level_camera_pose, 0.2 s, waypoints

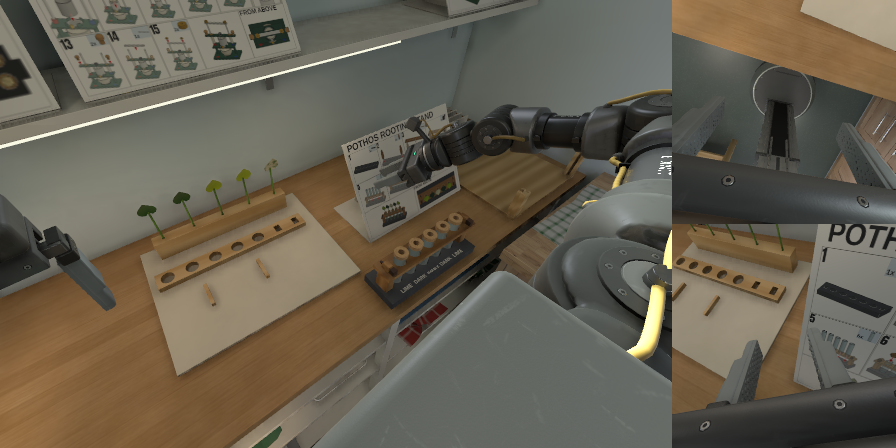R 117 496 641, -72 64 27, 35 0 94, 46. L -270 267 123, 0 100 0, 77 0 64, 110. Base. Head -40 46. Camera 1616, 0 72 69, 100 0 0
R529624410428564527535500594046 L433567281500600500577500564110 B500500500 E500500

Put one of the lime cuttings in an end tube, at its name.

R515622413424555534540499591046
